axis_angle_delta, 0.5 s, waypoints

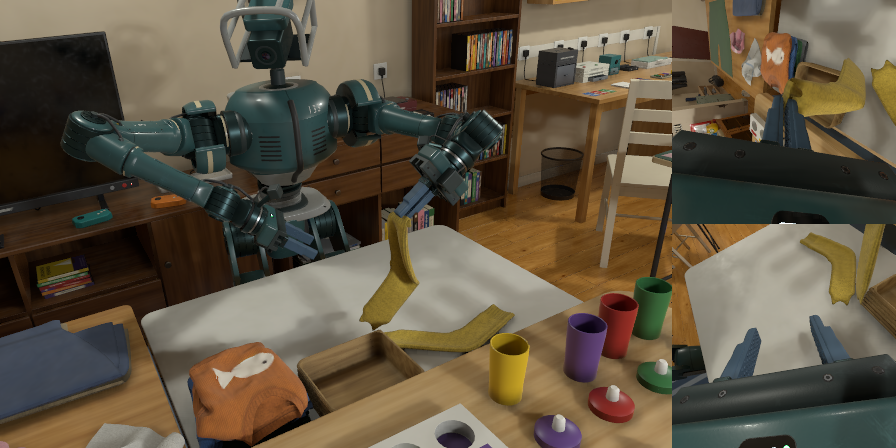R 400 -70 936, 18 80 -58, 97 -23 -1, 60. L 607 54 1069, 2 -79 -62, -1 62 -79, 4. Base. Camera 1445 -393 1496, -85 32 -42, 37 93 -6

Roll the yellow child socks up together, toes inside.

right position: 0.0 0.1 0.0
left position: -0.2 1.2 -1.4; rotation: 0.25 -0.05 0.97 0.8; gripper: 0.6
base: 0.0 0.0 0.0
